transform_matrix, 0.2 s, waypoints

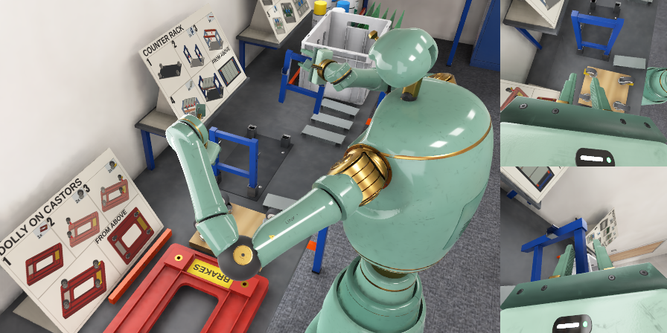R 544 -253 339, 92 -36 -13, 4 -25 97, 36. L 463 332 310, 34 -54 -77, -93 -31 -20, 27. Base. Camera -228 993 1074, 48 -60 -64, -77 -63 1
right matrix: 0.382 0.040 0.923 0.544 0.898 -0.251 -0.361 -0.253 0.217 0.967 -0.132 0.339; gripper: 0.036
left matrix: 0.135 -0.929 0.344 0.463 -0.784 -0.313 -0.537 0.332 0.606 -0.197 -0.770 0.310; gripper: 0.027
base: 0.000 0.000 0.000

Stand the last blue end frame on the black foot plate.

right matrix: 0.400 0.044 0.915 0.538 0.867 -0.341 -0.363 -0.319 0.296 0.939 -0.175 0.335
left matrix: 0.160 -0.946 0.281 0.480 -0.826 -0.284 -0.487 0.381 0.541 -0.154 -0.827 0.263
